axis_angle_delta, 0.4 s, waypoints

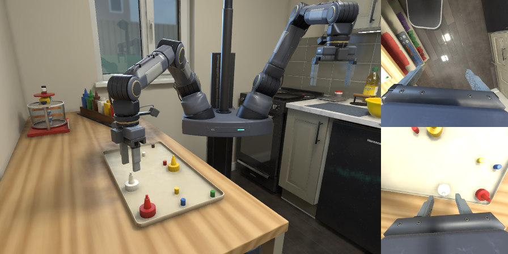R 639 -366 89, -1 0 -100, 72 69 -1, 54. L 431 309 305, 0 0 -100, 0 100 0, 110. Base. Camera 1267 -187 395, -96 0 -29, 0 100 0

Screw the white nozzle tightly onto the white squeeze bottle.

right position: -0.2 -0.2 -7.0; rotation: 0.02 -1.00 -0.04 0.4
left position: 0.0 0.0 0.0; rotation: -0.25 -0.97 0.05 0.1
base: 0.0 0.0 0.0
